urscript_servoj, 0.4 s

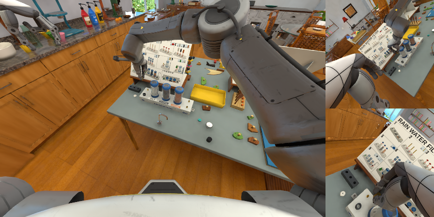R joints 108 14 -102 57 -95 61 -105, 720 136 197, 0 -1 -100, 100 -7 0, 4, tips 17 38 134, 26 58 136, 7 60 136, -11 45 62. L joints 112 97 -91 96 127 -70 -23, 586 451 432, 0 0 -100, -71 70 0, 62, tips 12 -12 134, 26 -90 135, 6 -90 135, -11 -43 71. Torso joints 719. Base. Head 0 50. Camera 133 3 593, 64 0 -77, 0 -100 0
servoj([1.8926, 0.2501, -1.7754, 0.9903, -1.6662, 1.0692, -1.8365]) # right
rq_move(245) # right
set_thumb([0.017, 0.038, 0.134]) # right
set_index([0.026, 0.058, 0.136]) # right
set_middle([0.007, 0.060, 0.136]) # right
set_ring([-0.011, 0.045, 0.062]) # right
servoj([1.9635, 1.6903, -1.5950, 1.6803, 2.2173, -1.2151, -0.3987]) # left
rq_move(103) # left
set_thumb([0.012, -0.012, 0.134]) # left
set_index([0.026, -0.090, 0.135]) # left
set_middle([0.006, -0.090, 0.135]) # left
set_ring([-0.011, -0.043, 0.071]) # left
set_torso([0.719])
set_base([0.000, 0.000, 0.0000])
set_head([-0.0013, 0.8741])

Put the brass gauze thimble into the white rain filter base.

servoj([1.7668, 0.1852, -1.8339, 0.9585, -1.7708, 0.9385, -1.7995]) # right
rq_move(255) # right
set_thumb([0.016, 0.045, 0.132]) # right
set_index([0.025, 0.056, 0.135]) # right
set_middle([0.007, 0.055, 0.134]) # right
set_ring([-0.011, 0.045, 0.063]) # right
set_index([0.025, -0.090, 0.135]) # left
set_base([0.000, 0.000, -0.0001])
